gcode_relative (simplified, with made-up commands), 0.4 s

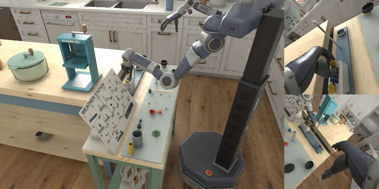R 585 -115 1117, 10 14 -99, 57 80 17, 96, tips 15 -12 123, 21 106 124, 4 106 125, -13 107 122, -28 104 102. L 590 319 918, 0 0 -100, -83 56 0, 26, tips 16 -25 124, 24 -66 125, 6 -67 126, -10 -42 56, -22 -42 51. Base. Camera -356 1167 1705, 56 -57 -61, -73 -69 -2

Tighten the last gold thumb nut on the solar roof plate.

T2 G91 G1 X-0.1 Y-1.2 Z0.2 A0.0 B-0.1 C42.7 S30.8
T2 M100 (index) 0.0 -1.4 0.0
T2 M100 (middle) 0.1 -0.9 0.0
T2 M100 (ring) 0.1 0.6 4.8
T2 M100 (little) 0.2 1.1 3.8
